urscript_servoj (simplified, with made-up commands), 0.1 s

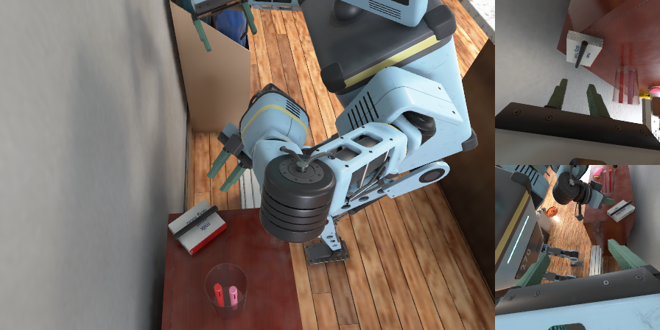R joints 106 33 -40 111 -58 88 -20, 404 -62 1038, -32 73 -60, 95 28 -16, 110. L joints -32 139 64 144 58 -105 136, 450 250 882, 61 44 -66, -59 81 -1, 38. Torso joints 294. Camera 425 688 1541, -5 -58 -81, -100 8 1
right: servoj([1.8415, 0.5837, -0.6962, 1.9386, -1.0207, 1.5417, -0.3410])
right: rq_move(0)
left: servoj([-0.5636, 2.4330, 1.1104, 2.5052, 1.0175, -1.8357, 2.3796])
left: rq_move(167)
set_torso([0.294])

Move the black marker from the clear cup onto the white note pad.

halt
